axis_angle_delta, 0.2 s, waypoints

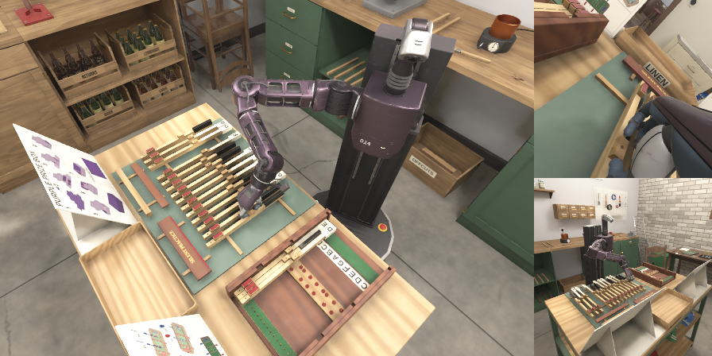R 464 -295 43, 0 0 -100, 92 -40 0, 18, tips 14 17 91, 14 60 91, 6 36 63, -8 33 56, -18 33 50. Base. Camera 967 8 967, -56 -27 -78, -44 90 0

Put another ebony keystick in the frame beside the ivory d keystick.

position: 0.0 0.0 -0.6; rotation: -0.18 -0.89 0.41 0.1; gripper: 1.4; thumb: 0.0 0.1 0.0; index: 0.0 -0.5 0.0; middle: 0.0 0.0 0.0; ring: 0.0 0.0 0.0; little: 0.0 0.0 0.0
